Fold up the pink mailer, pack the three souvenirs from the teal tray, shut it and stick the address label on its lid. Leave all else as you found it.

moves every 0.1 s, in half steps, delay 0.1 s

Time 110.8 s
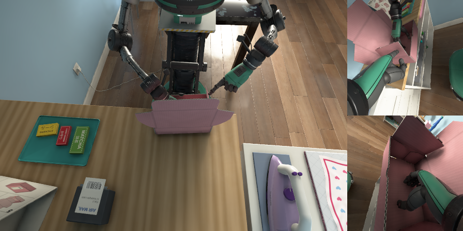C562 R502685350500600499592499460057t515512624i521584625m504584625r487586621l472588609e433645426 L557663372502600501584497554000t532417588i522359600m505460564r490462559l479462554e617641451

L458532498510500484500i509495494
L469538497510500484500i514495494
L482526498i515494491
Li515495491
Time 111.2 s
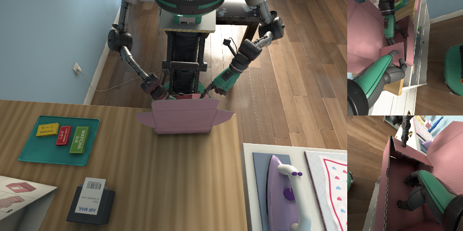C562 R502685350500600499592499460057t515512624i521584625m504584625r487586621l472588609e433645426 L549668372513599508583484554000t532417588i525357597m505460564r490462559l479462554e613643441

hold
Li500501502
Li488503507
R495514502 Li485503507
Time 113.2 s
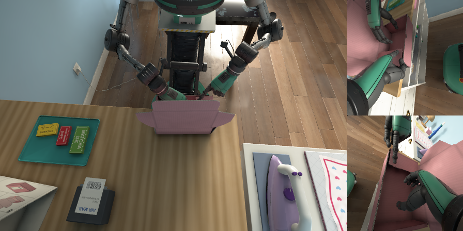C562 R503668351500600500595500468062t515508624i521585625m504586626r487586621l472589609e432641421 L548669372514599509583483553000t532417588i522359600m505460564r490462559l479462554e612643440

R589476500502472501500 Li506495493
R597482501500470500500e561472450 Li514496494
R602486501501470498500e559464449 L500500500i514496494
R595490502501472498500e562466457 Li514499498
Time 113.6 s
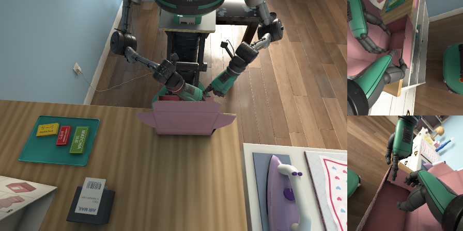C562 R523661351499600500600501491062t515508624i521585625m504586626r487586621l472589609e447634408 L548669372515599509583483553000t532417588i525354593m505460564r490462559l479462554e612643440

R571506502500480500500 Li512504505
R542524500499488497500 Li506505507
R516536502500494494500 Li496504507
R500538500499498491500 Li485507509
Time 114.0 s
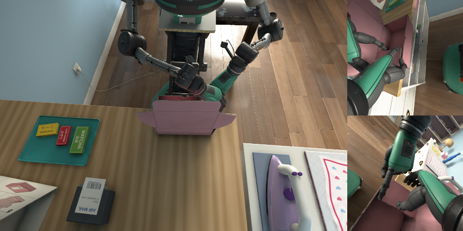C562 R536663351500600500600500504063t515508624i521586625m504586626r487586621l472589609e455631405 L548669372514599509583483553000t532417588i538355594m506460564r490462559l479462554e612643440

R494538500500502489500 Li485509510
R494534500500502487500 Li486506506
R494526500 Li493500499
Rt501499501 Li502495495
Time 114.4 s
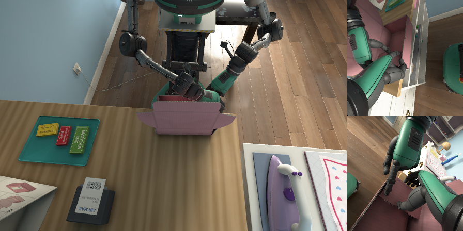C562 R536670351508600500600492505063t514508624i521586625m504586626r487586621l472589609e454635408 L548669372515598509583483553000t532417588i520363604m505460564r490462559l479462554e612643440

Li507494494
Ri501499501 Li507496496
hold
R497504501501500498500t501501500m500497499r500497500l500496500 L502496501i502499499
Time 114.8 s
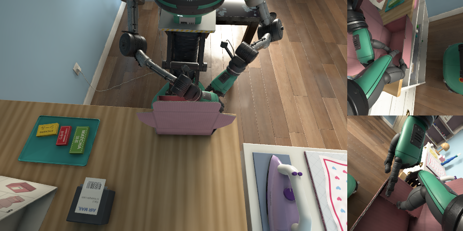C562 R536671351508600500600492505063t515508625i521587625m504586626r487586621l472589609e454635408 L548669372515598509583482553000t532417588i525357598m505460564r490462559l479462554e612643440

R497506501500500494500t501503500i500501500m500495500r500495500l500494500 L512488507
R498510499500500489500i500502500m500499500r500495500l500495500 L524478511
R498510499500500487500t501504500r500501500l500495500 L531472509501500498500
R498510499502500488500t500504500m500501500r500501500l500495500 L530470505504500495500
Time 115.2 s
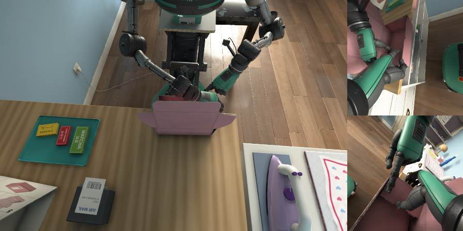C562 R536671351512599500599488505062t515508625i521587626m504584626r487584621l472583609e453636409 L551667373515598509583483553000t532417588i527356597m505460564r490462559l479462554e614642442

R500512500502500488500t500504500i500502500l500495500 L527472495509500488500
R502512501501500485500t500505500l500495500 L526472486512500483500
R502512501501500485500i499502500l500499500 L521480482512500483500
R500512500502500488500i499502500 L516490486509500486500
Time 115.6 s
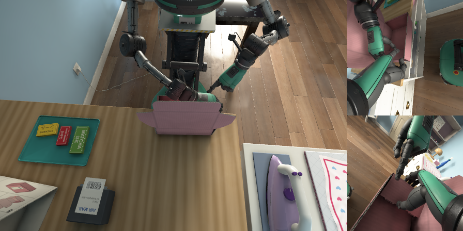C562 R536673351521598500598479505063t515509624i522589626m504585626r487585621l472577609e452638411 L557660373522596514581474552000t532417588i527356597m505460564r490462559l479462554e616639436

R500512500502502488500i500502500 L509506493505500491500
R501510503501502485500t500505500i500502500 L505518498
R501510503500500487500i500502500 L502514501
R500510500502500488500i500502500
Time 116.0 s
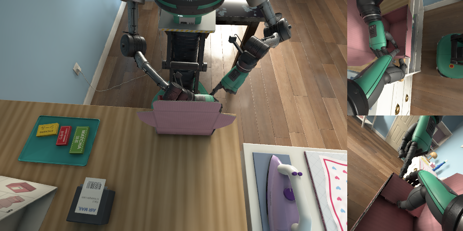C562 R537675351531595501595469504062t515511625i521592626m504585626r487585621l472579609e452641415 L560661371529594519579466551000t532417588i527356597m505460564r490462559l479462554e616638433

R500508500502500488500t500504500i500502500
R502508501502500488500t500504500i500502500
R502508501500500487500t500504500i500503500
R500506500500500487500t500504500
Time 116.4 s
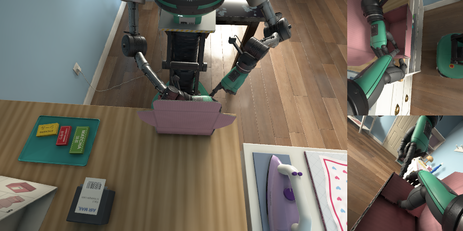C562 R537676351539592502592461504062t515513625i521595626m504585626r487585621l472579609e453643416 L560662371529594519579466551000t532417588i527356597m505460564r490462559l479462554e616638433

R499508502500500487500i500502500l500499500 L500500500
R501508503502500488500t500504500i500502500
hold
R500502500t502515498i500493501m500495499r500502500l500509500
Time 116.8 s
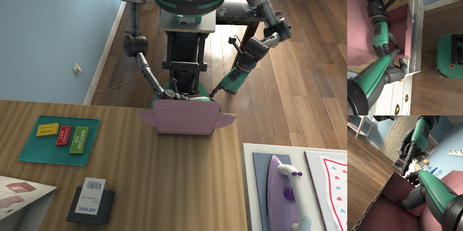C562 R538677351546589502589454504062t514515625i521598626m504585626r487585621l472579609e453644418 L560662371529594519579466551000t532417588i527356597m505460564r490462559l479462554e616638433

Rt503532491i499482501m500490498
Rt503532490i499482501r500501500
Rt502520493i500488500m500491499r500496500l501499501
Rt501508499i500486498m500487498l500497501
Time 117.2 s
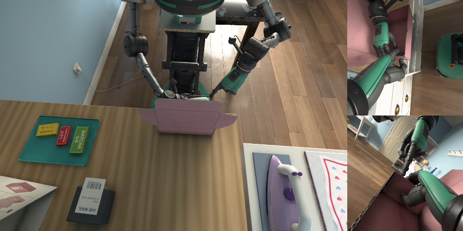C562 R538677351547588502588453504026t516540619i520585627m504578624r487586621l472588609e454644418 L560662371529594519579466551000t532417588i527356597m505460564r490462559l479462554e616638433

Rt500504500i500486497m500486497r500495500l500498501
Rt500510498i500484496m501482496r500495500
Rt500513495m501482495r500495500
Rt500515494r500495500l500501500
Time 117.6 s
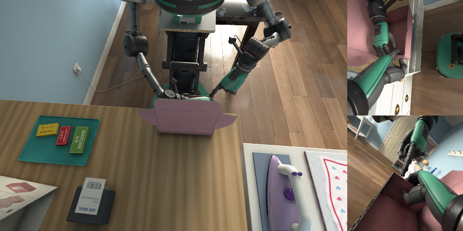C562 R538677351546589502588453504015t517543619i520575625m504572625r487580621l472586610e454644418 L560662371529594518579466551000t532417588i527356597m505460564r490462559l479462554e616638433

Rt500517493i500489498m500483494r500495499
Ri500489498m500482494r500495499
Rt501518491i500487497m501481493r500495499l500501500
Rt501519491i500485497m501480493r500496500
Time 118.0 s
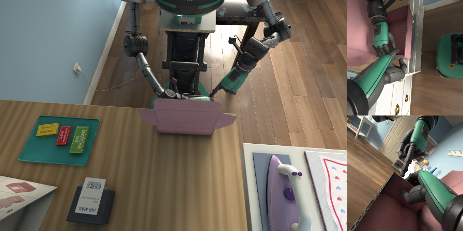C562 R538677351546589502589454504012t517545620i521574625m503571625r487574621l472587610e454644418 L560662371529594519579466551000t532417588i527356597m505460564r490462559l479462554e616638433

Rt501520490m501480493r500496500
Rt501520490i500487497r500496500
R498504499t502520489i500488497m501482493r500496500
Rt502521489r500496500
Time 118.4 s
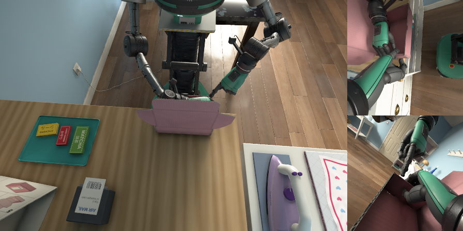C562 R538677351547588502588453504003t516548619i521568624m504566624r487569621l472587610e454644418 L560662371529594519579466551000t532417588i527356597m505460564r490462559l479462554e616638433

Rt502522487i500486496m501481492r500496499
Rt502523487m501480492r501496499
Lt500500499
Rt500517491i499490497m502483493 L510504484500506500500
Rt500513494i499493498m502484493r500498500l500502499 L524510464500516500500t500500499
Rt499509496i500495499 L526514465500518500500t500500499
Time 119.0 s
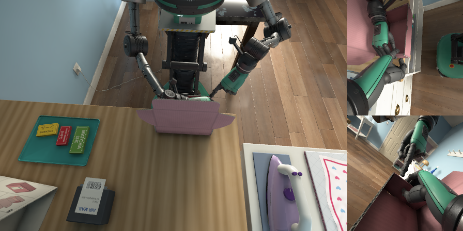C562 R538677351547588502588453505003t516548620i521568624m503565625r488567621l472587610e454644418 L561662370529594518580466550000t532417587i527356597m505460564r490462559l479462554e616638432

Rt498507497i500496499m500485493 L513516481
Rt498506498i500497500m500486494 L503518497
R498506499500502500500t498504499i500498500 L499520502i499499499
Ri500499500 L500518500i499499498
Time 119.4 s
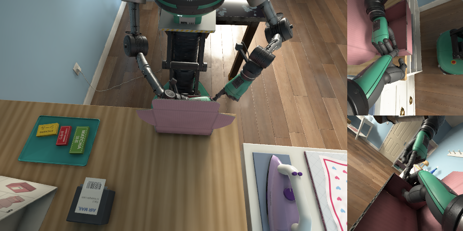C562 R538677351547588502588453505005t516546621i521568624m504565625r488566621l473586610e454644418 L564665365529594515584467543000t532417586i527355595m505460564r490462559l479462554e617637432

Li500498497
Li500498497
Li499502502
Li499505506
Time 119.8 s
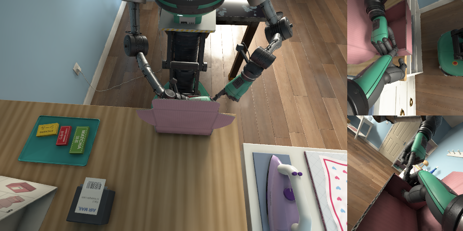C562 R538676351547588502588453504006t515545621i521568625m503564625r488566621l473586610e454644418 L564666365528595514585469543000t532417586i527353592m505460564r490462559l479462554e617637432

L497508501i499506507
Li499505506
L500512500i500504505
L500518500i501502503
L499520502
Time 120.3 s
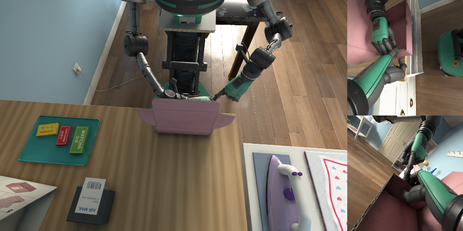C562 R538676351547588502588453504006t515546621i521568625m503564625r488566621l473586610e454644418 L564666365527595514585470543000t532417586i527354593m505460564r490462559l479462554e617637433

L501520503i501502503
L499520502
Ri501500500r500498499 L499520502i500503505
L499520502
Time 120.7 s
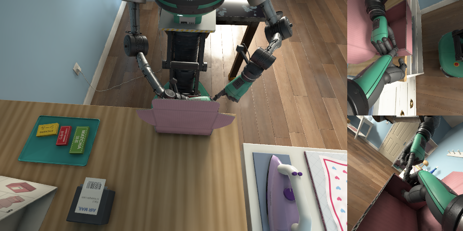C562 R538677351547588502588453504006t515545621i521568624m503564625r488566621l473586610e454644418 L564668365526596514585471543000t532417586i529350588m505460564r490462559l479462554e617638434

L503512499i496505507
L504512501i494505507
Li493505507
R498506499 Li493504506
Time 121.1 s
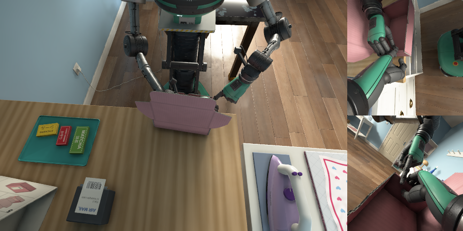C562 R538677351547588502588453504006t516545621i522570625m503563624r488564620l473586610e454644418 L563669365528595514585469543000t532417586i528351589m505460564r490462559l479462554e616638433

Li493504506
R501500498 L509510499
Li495505507
R501502498
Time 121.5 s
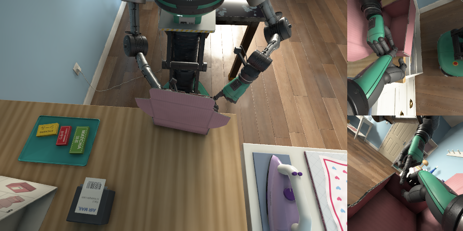C562 R538676351547588502588453504006t516545622i522570625m503563624r488564620l473586610e454644418 L563670365528595514585469542000t532417586i527350589m505460564r490462559l479462554e616638433

Li497505507
hold
R501500498 Li498505507
Li499505507
hold
Li498505507
Rt498504499m501492497l500502499 Lt500500502i497507509
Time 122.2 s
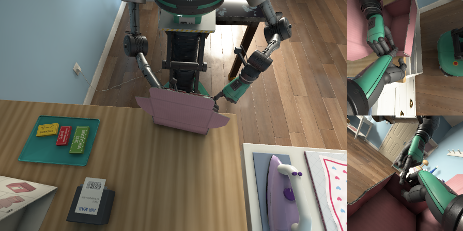C562 R538676351547588502588453504006t517545622i522570625m503563624r488564620l473586610e454644418 L563669365528595514585469543000t532417586i528351590m505460564r490462559l479462554e617638433

Rt499501500i500499500m500498500l500501500 Li496507510
Rt500499500i500501500m500501500r500501500 Li495507509
Rt500498500i500502500m500501500r500502500l500502499 Li494506508
Rt499497500i500502500m500501499r500503500l500503499 Li494507508
Rt499497500i500502500m500502499r500503500l500503499 Li494508510
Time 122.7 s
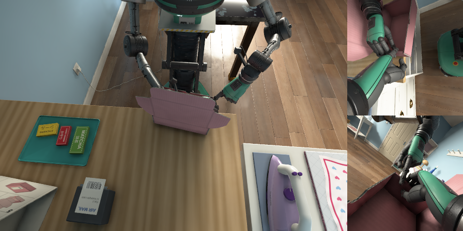C562 R538676351547588502588453504009t517544622i522572625m503565625r488565620l473587610e454644418 L563670365528595514585469543000t532417588i527352591m505460564r490462559l479462554e616638433

Rt500497500i500503500m500503499r500503500l499504499 Li495509511
Rr500501500l499502499 Li496512513
Rr500498500l499500500 Li498511512
Rl500498501 Li500511512
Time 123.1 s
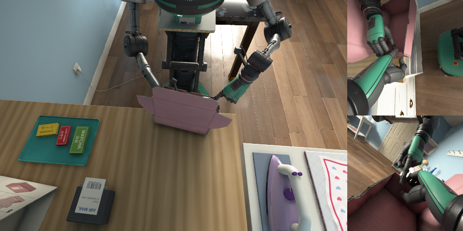C562 R538676351547588502588453504017t517540622i522576625m503569624r488568620l473589609e454644418 L563669365528595514585469542000t532417588i525354594m505460564r490462559l479462554e617638433

Rl501497501 Li501512511
Rl501496501 Li501512511
R500500500500502500500m500498499
R499502497499510502500i500497499l500497500 Li499508508
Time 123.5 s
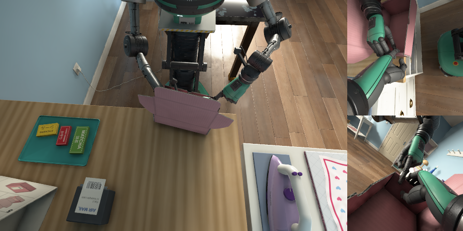C562 R538676351547588502588453504018t517540622i522577625m503570625r488567620l473585611e454644418 L563670365528595514585469543000t532417588i528359598m505460564r490462559l479462554e616638433

R497504497499516502500r500498500l499499500 L508504503i497505506
R498502495501518503500i500497500m500497500l499497500 L506490502i496505506
R498500493501520503500i500497500l500494499 L506474502i494504505
R501498492501522503500l500499499e479504512 L504462499i495501501
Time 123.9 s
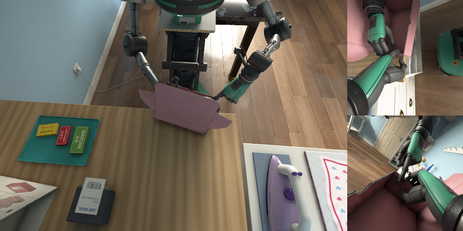C562 R538677350545589498589455496018t517540622i522577625m503569624r488567621l473578612e452646420 L563669365529595515584468543000t532417588i527360600m505460564r490462559l479462554e616637432

R500488494501518504500i500497500r500499499l499500499e470496500 L509454503499498502500i496496496
R500452494500510511500l500499499 L530450517493494512500i499492490
R496424494502506513500r500501500l500496499 L544448526489488519500i503495494
R485424499502508511500t500499500i500499500m500501500l500495499e466474477 L534448525486484521500i504499498
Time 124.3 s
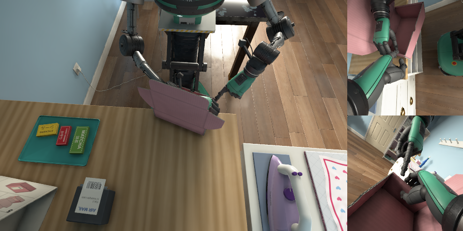C562 R538673348541591493590459484015t517540622i522574625m503567624r488565620l473575611e448645420 L566660367526596514584471545000t532417588i522356597m505460564r490462559l479462554e619635434

R469448508500516506500t499490501r500502501l500498499e454486498 L507448515489480519500i503498498
R450474514498524499500t499488502i499498501m501501501r500502501l500499499 L474450501490476516500i502497496
R436494517498528495500t499489502i499497501m501501501r500502501 L452452491491474512500i501497496
R433502521498530493500t499493501i500496500r500502501l499501500 L443452488491474512500i501499498
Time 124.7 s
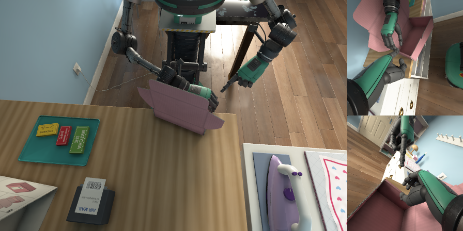C562 R532661350535593489589463474023t516533623i522573625m503568625r488567621l473570610e439642420 L568649370510599507580488559000t532417588i526356596m505460564r490462559l479462554e622635443

R435502521496532492500i500497500 L450456491492476510500
R435502521496532492500 L472476496495486507500
R444500520498528493500 L492492499i500497496
R468500512499516496500
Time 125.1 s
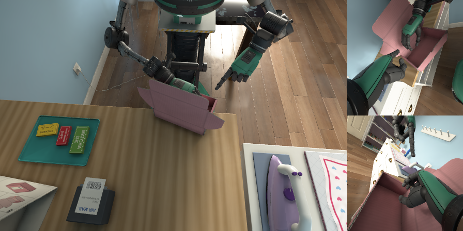C562 R517661353536591478579458455028t515526624i521569626m504568625r488569622l472571610e427646435 L558641368503600503570496571000t532417588i527357598m505460564r490462559l479462554e619637438

Rt500499500 Li500497496
Li500498498
hold
Li500500499
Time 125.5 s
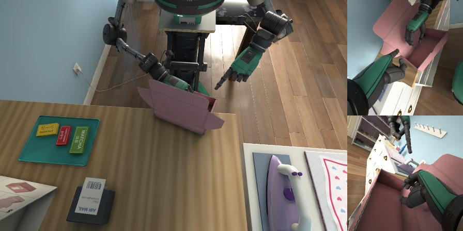C562 R513661355537590475574456450028t515525624i521569626m504568625r488569622l472571610e424647440 L558641368502600503570497571000t532417588i527355596m505460564r490462559l479462554e619637438

Li500502502
L499500502
L501500503
hold
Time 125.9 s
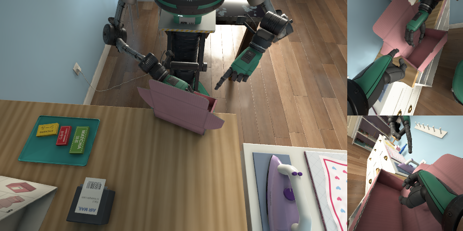C562 R513661355537590476574456450028t515525624i521569626m504568625r488569622l472571610e424647440 L558641368502600503570497571000t532417588i527356597m505460564r490462559l479462554e619637438

hold
R492502505502514501500
R486506510501528503500
R483506511501534503500
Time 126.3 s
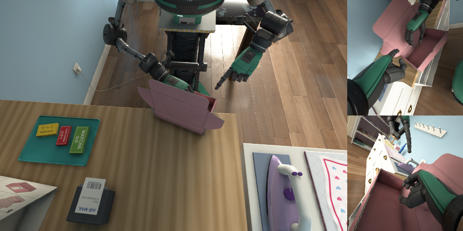C562 R513661355535590475573457447028t515525624i521569626m504568625r488569622l472571610e425647441 L558641368502600503570497571000t532417588i527357597m505460564r490462559l479462554e619637438

R483506511504536501500
R484506509504536501500
R484506509501534503500
R482506508501534503500
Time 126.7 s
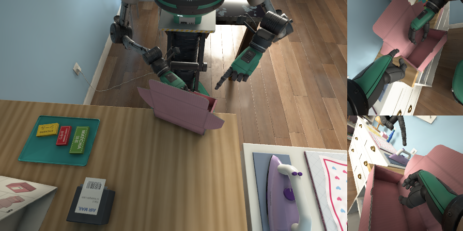C562 R508663357526591468555459427028t515525624i521569626m504568625r488569622l472571610e432654454 L558641368502600503570497571000t532417588i527357597m505460564r490462559l479462554e619637438

R484506509503534503500
R484506509503534503500
R484506509503534503500
R484508509501534503500
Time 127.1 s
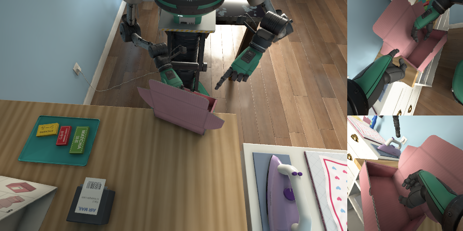C562 R505664359517592465538461416028t515525624i521569626m504568625r488569622l472571610e440657461 L558641368502600503570497571000t532417588i527357597m505460564r490462559l479462554e619637438

R484512509501532503500e542506530
R490526505501522503500e512502515
R494542500501512503500e497498509
R495556496
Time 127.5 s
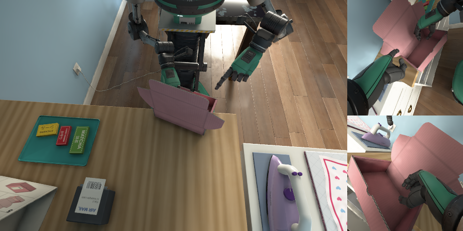C562 R501667360508593463519462409028t515525624i521569626m504568625r488569622l472571610e448658467 L558641368502600503570497571000t532417588i527357597m505460564r490462559l479462554e619637438

R497562497
R497564497
R498560495
R496536488
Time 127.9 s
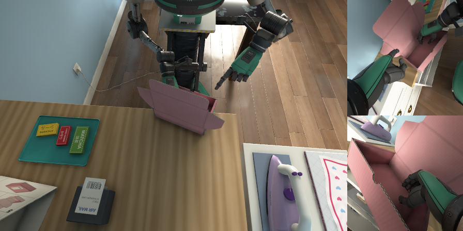C562 R500682359507593463518463409028t515525624i521569626m504568625r488569622l472571610e447658470 L558641368502600503570497571000t532417588i527357597m505460564r490462559l479462554e619637438

R493516483t500499501
R491506473
R490508462m500502501
R489512454r499503500
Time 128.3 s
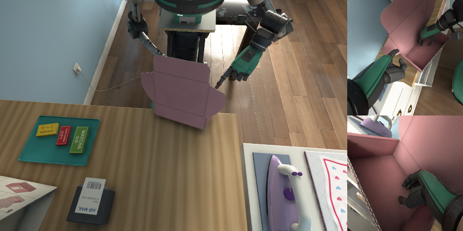C562 R500683357507593463517463409030t516523624i521569626m504567625r488567622l473571610e447658468 L558640369502600502570497571000t532417588i527357597m505460564r490462559l479462554e619637438

R488516445t499506500m500501500
R486520440t498509499i500499500m500499500e486498450
R488526438497500501500t498519497i500495499m500497499e476496449
R492522446t497504500i500500499m500500499e484496456
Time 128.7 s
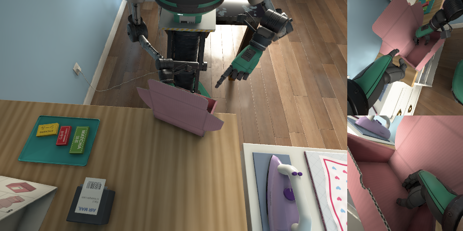C562 R499682350507593465517464408032t517521625i521569626m504569626r487569622l472571610e447658459 L558640369502600502570497571000t532417588i527357597m505460564r490462559l479462554e619637438

R495514456i500501500m500501500e498496465
R495510460t497492502r500499500
R495510462t497492502
R495512473t497491502
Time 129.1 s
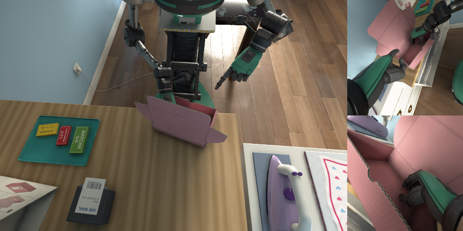C562 R498683340507593464517463409023t517531623i521568625m504569625r487570622l472571610e445657450 L558640368502600502570497571000t532417588i527357597m505460564r490462559l479462554e619637438

Rt496491502
Rt497490502r500501500
Rt497489502
Rt498488502
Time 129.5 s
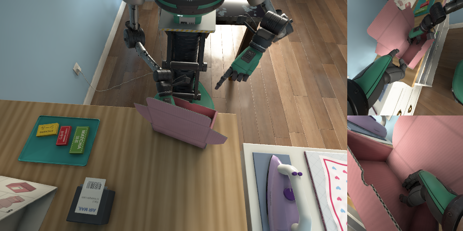C562 R498683336507593463517462409023t514530624i521568625m504569625r487568621l472571610e446656448 L558641368502600503570497571000t532417588i527357597m505460564r490462559l479462554e619637438

Rt498487502
R496510499t498486502r500502500 L499500497
R496504501t499485502
R493500502t499484502
R490498503t499484502
R494498494
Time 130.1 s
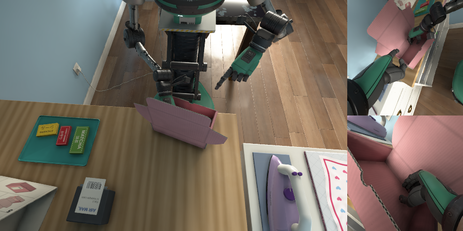C562 R498683336507593463517462409027t514527624i521568625m504569625r488568621l472571610e445656448 L558641368502600503570497571000t532417588i527357597m505460564r490462559l479462554e619637438

R499500478r500503501
R503502467
R506504466t501493500e501492467
R506504466t502494500r499504501e491486461
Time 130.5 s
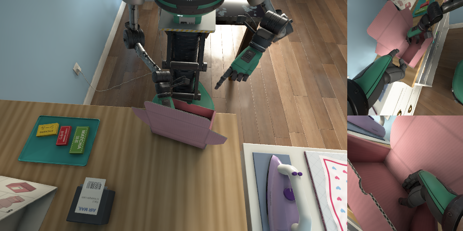C562 R497682333507593463517462409033t512520625i521568625m504569625r488568621l472571610e446656445 L558640368502600503570497571000t532417588i527357597m505460564r490462559l479462554e619637438

R503504463t503496500e491486461
R503504463t503497500r499504501e502488465
R506504466501500498500t504499500e503488467
R505502474t503499500r499504500e499488474
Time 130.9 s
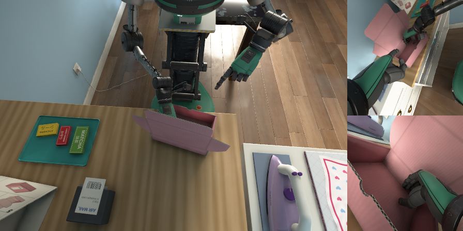C562 R498682325506593463517463409034t513520625i521568625m504569625r488569622l472571610e445653437 L558641368502600503570497571000t532417588i527357597m505460564r490462559l479462554e619637438

Rt503500500e497494486
Rt502501500
Rr500501500
Rt501501500
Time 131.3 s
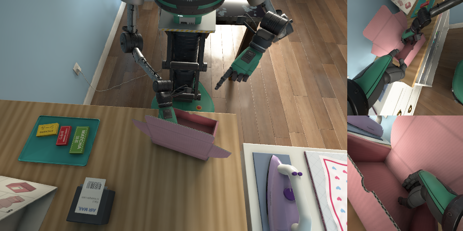C562 R499682322507593463517463409032t516522624i521568625m504569625r487572622l472571610e445652433 L558641368502600503570497571000t532417588i527357597m505460564r490462559l479462554e619637438

Rr500499500 L499510480504506495500
R500496500t500502500r500498500 L499528451509516488500
R501496498t499502500r500498500 L498538429511524483500e478488424
Rt499502500 L496542424511526483500
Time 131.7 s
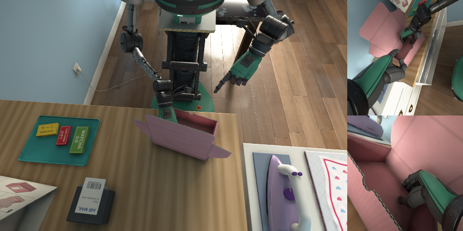C562 R499682322507593463517463409030t516523624i521568625m504569625r487571622l472571610e445652433 L558644361508599507575489565000t532417588i527357597m505460564r490462559l479462554e617635428

Rr500499500 L495542426511526483500
L497540427511526483500
L498542435509522486500
L497548450506516489500
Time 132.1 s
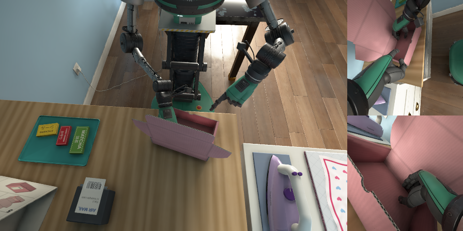C562 R499682322507593463517463409029t516525624i521568625m504569625r487569622l472571610e445652433 L558653345523596513584474548000t532417588i527357597m505460564r490462559l479462554e609632412

L498554471503510492500
L499558491
L501560503500502500500
L502562505
